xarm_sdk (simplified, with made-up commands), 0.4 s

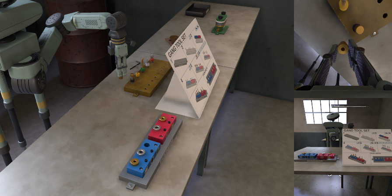R 496 301 90, 0 0 -100, 81 -58 0, 26. Base. Camera 1118 -765 767, -34 75 -56, 91 41 -1
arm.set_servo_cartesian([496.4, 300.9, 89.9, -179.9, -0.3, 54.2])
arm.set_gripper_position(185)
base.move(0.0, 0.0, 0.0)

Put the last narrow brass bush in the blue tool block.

arm.set_servo_cartesian([556.6, 212.8, 97.0, -180.1, 0.0, 39.9])
arm.set_gripper_position(1)
base.move(-0.1, 0.0, 0.0)
